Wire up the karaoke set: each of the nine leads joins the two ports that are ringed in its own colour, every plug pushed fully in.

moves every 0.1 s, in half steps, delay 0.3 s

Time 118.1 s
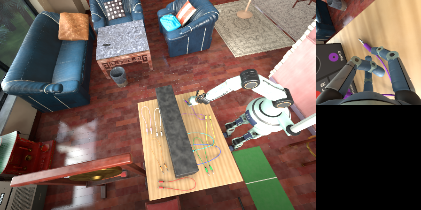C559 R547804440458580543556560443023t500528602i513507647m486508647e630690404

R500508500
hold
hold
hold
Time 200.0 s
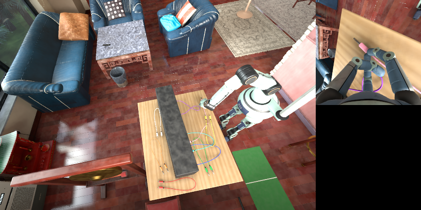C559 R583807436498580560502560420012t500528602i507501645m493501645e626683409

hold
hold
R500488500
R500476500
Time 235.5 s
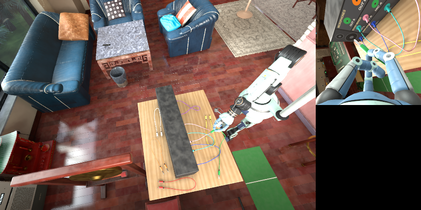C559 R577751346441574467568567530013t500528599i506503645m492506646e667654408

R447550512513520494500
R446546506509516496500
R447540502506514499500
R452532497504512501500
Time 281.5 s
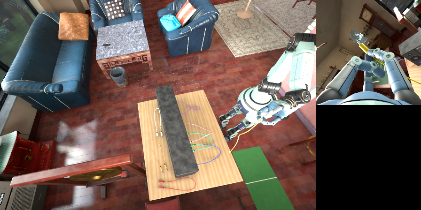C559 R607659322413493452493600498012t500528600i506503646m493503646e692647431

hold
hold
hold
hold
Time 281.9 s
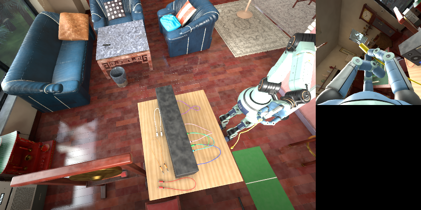C559 R607659322413493452493600498012t500528600i506503646m493503646e692647431

hold
hold
hold
hold
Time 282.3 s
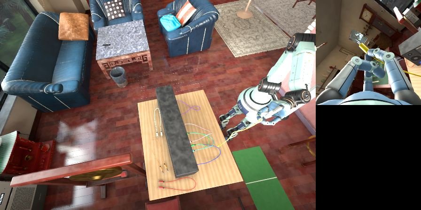C559 R607659322413493452493600498012t500528600i506503646m493503646e692647431

hold
hold
hold
hold
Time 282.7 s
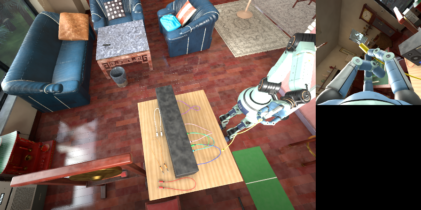C559 R607659322413493452493600498012t500528600i506503646m493503646e692647431

hold
hold
hold
hold
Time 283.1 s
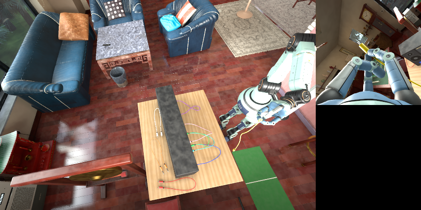C559 R607659322413493452493600498012t500528600i506503646m493503646e692647431

hold
hold
hold
hold
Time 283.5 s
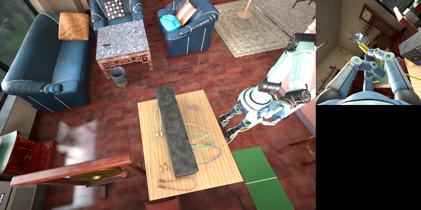C559 R607659322413493452493600498012t500528600i506503646m493503646e692647431

hold
hold
hold
hold
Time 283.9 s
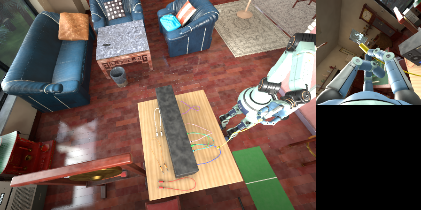C559 R607659322413493452493600498012t500528600i506503646m493503646e692647431

hold
hold
hold
hold
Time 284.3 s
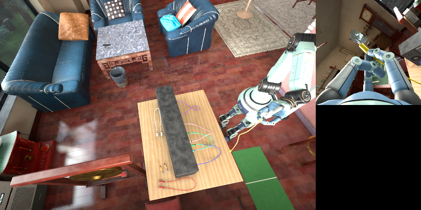C559 R607659322413493452493600498012t500528600i506503646m493503646e692647431

hold
hold
hold
hold
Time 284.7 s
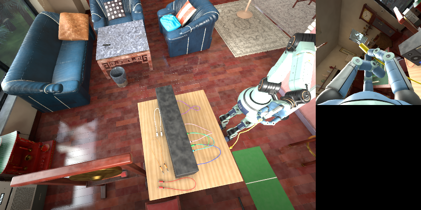C559 R607659322413493452493600498012t500528600i506503646m493503646e692647431

hold
hold
hold
hold
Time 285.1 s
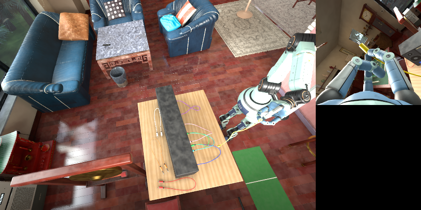C559 R607659322413493452493600498012t500528600i506503646m493503646e692647431

hold
hold
hold
hold
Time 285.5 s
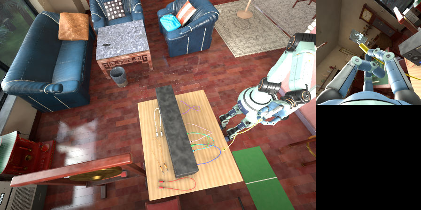C559 R607659322413493452493600498012t500528600i506503646m493503646e692647431

hold
hold
R499500506
R497500514
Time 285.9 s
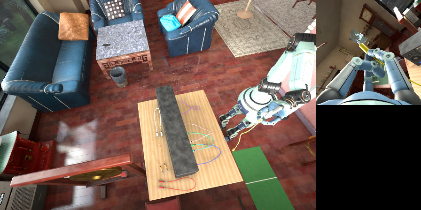C559 R607659322413493452493600498012t500528600i506503646m493503646e692647431

R496498522500502502500
R495498528500504502500
R492498533500506500500
R491498539500506500500
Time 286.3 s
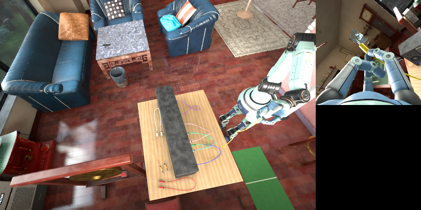C559 R607659324413493452493600498012t500528600i506503646m493503646e693647433

R489498547500508500500
R488498553498510500500
R487498561498510502500
R485500566500510502500
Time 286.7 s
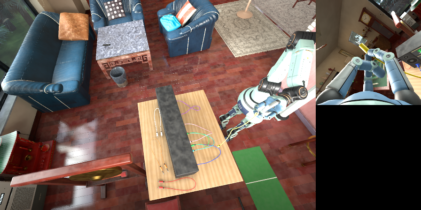C559 R605659332411492455492600498012t500528600i506503646m493503646e696647438

R484498574500514500500
R483496580500516500500
R480496586500518502500
R479498592500520502500
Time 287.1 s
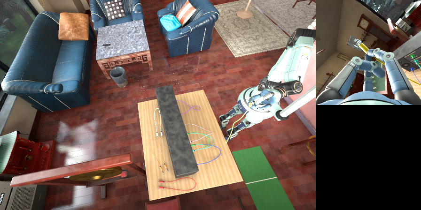C559 R602659346408491462491600498012t500528600i506503646m493503646e701648445

R478498596500522502500
R476498595500524502500
R474500593500524502500
R473502591502526502500
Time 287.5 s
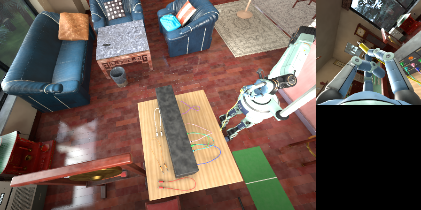C559 R598658366404490475490599499012t500528600i506503646m493503646e710650450

R472502592502528500500
R472502592502528500500
R470502592502528500500
R469504590502528498500
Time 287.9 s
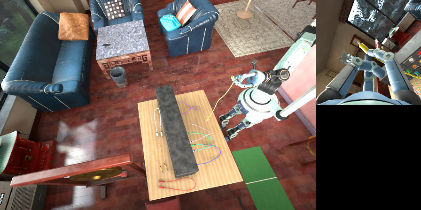C559 R592658387401488493488599501012t500528600i506503646m493503646e717651448

R467506591504530499500
R467508591504530499500
R468510582503528496500
R472514572503524494500
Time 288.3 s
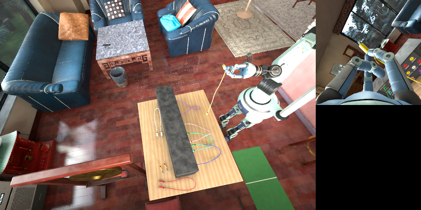C559 R586659408402488513489599505012t500528600i506503646m493503646e721650441

R474522560503520493500
R478526551504518491500
R482530539504514489500
R486534532502510488500
